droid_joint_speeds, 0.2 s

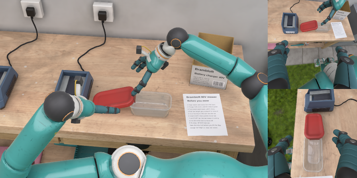R joints 126 18 -55 68 100 -77 77, 473 247 1040, -7 58 -81, 100 4 -5, 114, tips 0 -66 145, 12 65 147, -12 65 147. L joints 144 139 -34 130 -40 108 -49, 208 349 1178, 63 -15 -76, -11 -99 10, 126, tips 0 75 145, 12 -74 147, -12 -74 147. Torso joints 369. Camera -511 143 2047, 68 8 -73, 10 -99 -1

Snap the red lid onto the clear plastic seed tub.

[0.13, -0.39, -0.12, -0.51, -0.08, -0.04, -0.13, 0.10, 0.000, 0.000, 0.000, 0.000, 0.000, 0.000, 0.000, 0.000, 0.000, 0.02, 0.02, -0.03, -0.01, -0.01, 0.00, -0.03, 0.00, 0.000, 0.000, 0.000, 0.000, 0.000, 0.000, 0.000, 0.000, 0.000, 0.000]
